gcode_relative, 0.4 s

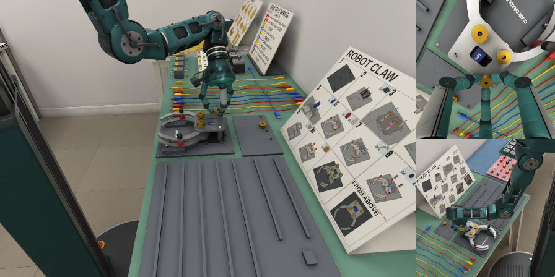R 409 -22 70, 0 -1 -100, 32 95 0, 24, tips 0 -20 152, 18 11 152, -18 10 152. Base. Camera 18 -581 446, 43 69 -58, 84 -54 -2

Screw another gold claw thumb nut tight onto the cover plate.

G91 G1 X0.1 Y-0.1 Z-0.8 A0.4 B-0.2 C16.4 S28.7
M100 (thumb) 0.0 -3.5 -0.2
M100 (middle) -2.4 1.4 0.1
